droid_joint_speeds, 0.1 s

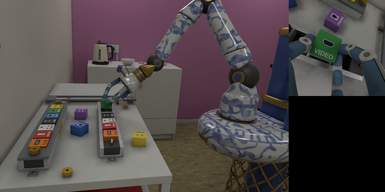R joints 61 30 37 128 -28 -19 93, 567 -173 934, 78 -1 -63, -8 -99 -9, 32, tips 0 -49 148, 10 6 147, -9 7 147. Torso joints 511. Base. Camera 679 726 1214, -28 -92 -28, -96 27 6

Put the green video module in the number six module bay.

[-0.06, 0.08, -0.07, -0.02, 0.03, -0.06, -0.07, 0.88, 0.000, 0.000, 0.000, 0.000, 0.000, 0.000, 0.000, 0.000, 0.000, 0.000, 0.000, 0.000, 0.00]
